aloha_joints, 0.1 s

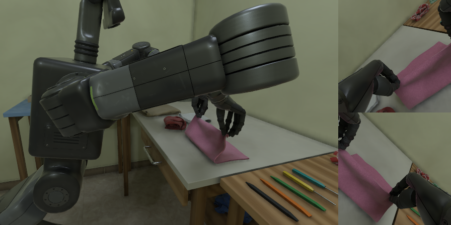R joints 125 38 -109 119 67 -64 76, 508 -84 906, 5 1 -100, 97 23 5, 0, tips 15 39 125, 21 51 126, 5 53 126, -13 47 121, -28 49 110. L joints 132 40 -116 122 67 -65 85, 501 126 908, 4 0 -100, -100 5 -4, 0, tips 15 -42 124, 21 -48 125, 4 -53 126, -12 -47 121, -28 -49 109. Torso joints 174. Base. Camera 136 -632 1139, 27 93 -26, 96 -27 4
[2.312, 0.706, -2.033, 2.135, 1.175, -1.142, 1.490, 0.00, 0.015, -0.042, 0.124, 0.021, -0.048, 0.125, 0.004, -0.053, 0.126, -0.012, -0.047, 0.121, -0.028, -0.049, 0.109, 2.183, 0.661, -1.895, 2.072, 1.163, -1.117, 1.330, 0.00, 0.015, 0.039, 0.125, 0.021, 0.051, 0.126, 0.005, 0.053, 0.126, -0.013, 0.047, 0.121, -0.028, 0.049, 0.110, 0.174, 0.000, 0.000, 0.000]

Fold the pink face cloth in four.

[2.307, 0.692, -2.053, 2.092, 1.169, -1.111, 1.473, 0.00, 0.019, -0.072, 0.108, 0.019, -0.033, 0.117, 0.005, -0.041, 0.121, -0.012, -0.047, 0.121, -0.028, -0.050, 0.109, 2.168, 0.647, -1.900, 2.026, 1.162, -1.094, 1.300, 0.00, 0.020, 0.073, 0.108, 0.019, 0.031, 0.117, 0.005, 0.042, 0.121, -0.013, 0.047, 0.121, -0.028, 0.049, 0.110, 0.173, 0.000, 0.000, 0.000]
